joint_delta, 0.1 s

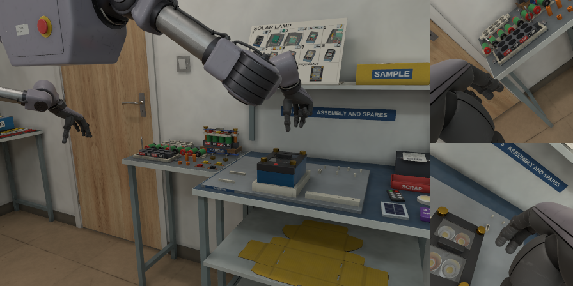R joints -11 57 114 35 -61 36, 461 -488 247, 1 1 -100, 98 -18 1, 60, tips 15 9 124, 24 84 126, 5 84 125, -11 40 66, -27 38 59. L joints -53 51 136 0 -46 51, 275 360 178, 0 0 -100, -100 0 0, 96, tips 15 12 123, 26 -105 124, 5 -106 125, -16 -106 122, -40 -102 103. Torso joints 569. Base. Camera -596 -771 451, 85 47 -23, 48 -88 -3

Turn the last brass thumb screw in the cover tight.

done
